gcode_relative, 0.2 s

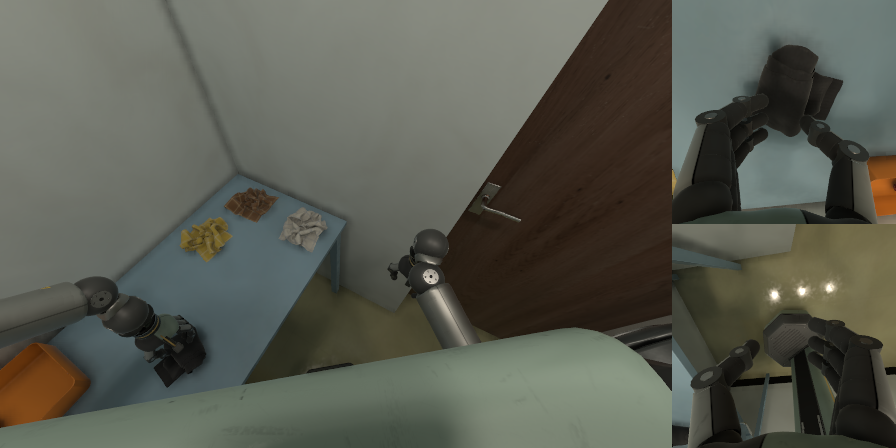R 382 -270 936, 2 0 -100, -65 -76 -1, 57, tips 0 -38 145, 23 36 147, 0 36 147, -23 36 147. L 326 430 880, -7 6 -100, -76 65 9, 36, tips 0 27 144, 23 -26 147, 0 -26 147, -23 -26 147. Base. Head -9 54. Camera 126 -9 1657, 57 -9 -81, -15 -99 0

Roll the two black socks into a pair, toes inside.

T1 G91 G1 X0.0 Y0.0 Z0.0 A0.0 B0.0 C0.0 S57.1
T2 G91 G1 X-0.1 Y-1.3 Z-0.5 A0.5 B0.4 C-0.5 S37.0
T2 M100 (index) 0.0 -1.1 -0.2
T2 M100 (ring) 0.0 -0.9 0.0
